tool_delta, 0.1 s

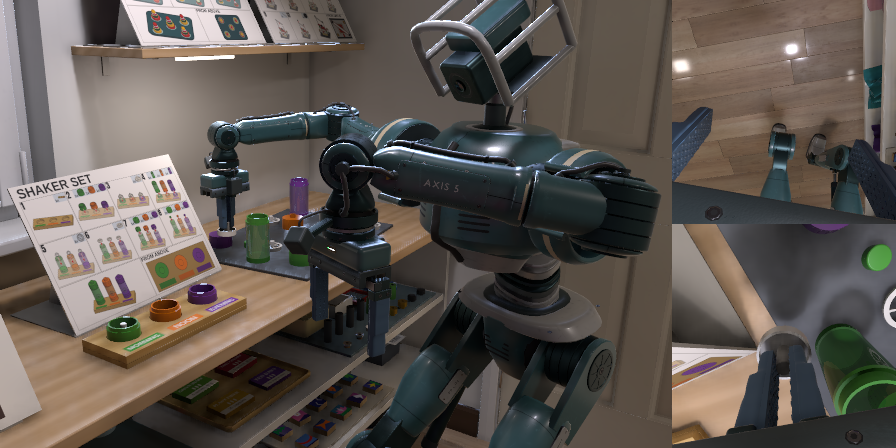R -256 451 1548, 0 100 0, 68 0 73, 10. L 18 359 771, 0 100 0, -57 0 82, 110. Base. Camera 558, 0 28 96, 100 -1 0

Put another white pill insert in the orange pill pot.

R473457484500500491490 L500500500 B500500500
